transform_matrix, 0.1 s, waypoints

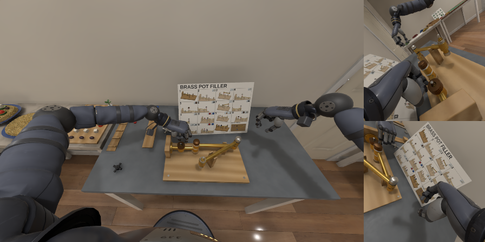R 541 -301 181, 0 0 -100, 71 70 0, 22, tips 15 29 124, 23 66 126, 7 65 125, -10 40 66, -22 39 60. L 474 49 81, -9 -33 -94, -2 95 -33, 0, tips 21 -42 81, 17 -48 124, 7 -44 74, -10 -40 66, -23 -39 60. Base. Camera 131 11 610, 67 11 -74, 16 -99 0
right matrix: -0.704 0.710 -0.002 0.541 0.710 0.704 0.000 -0.301 0.001 -0.002 -1.000 0.181; gripper: 0.022; thumb: 0.015 0.029 0.124; index: 0.023 0.066 0.126; middle: 0.007 0.065 0.125; ring: -0.010 0.040 0.066; little: -0.022 0.039 0.060
left matrix: -0.996 -0.017 -0.092 0.474 0.014 0.945 -0.326 0.049 0.093 -0.326 -0.941 0.081; gripper: 0.000; thumb: 0.021 -0.042 0.081; index: 0.017 -0.048 0.124; middle: 0.007 -0.044 0.074; ring: -0.010 -0.040 0.066; little: -0.023 -0.039 0.060
base: 0.000 0.000 0.000

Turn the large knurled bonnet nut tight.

right matrix: -0.705 0.710 0.000 0.540 0.710 0.705 -0.001 -0.301 0.000 -0.001 -1.000 0.182; thumb: 0.015 0.028 0.124; middle: 0.007 0.066 0.125
left matrix: -0.996 -0.017 -0.091 0.450 0.014 0.944 -0.331 0.057 0.092 -0.330 -0.939 0.081; thumb: 0.021 -0.044 0.080; index: 0.017 -0.048 0.125; ring: -0.010 -0.040 0.067; little: -0.022 -0.038 0.060
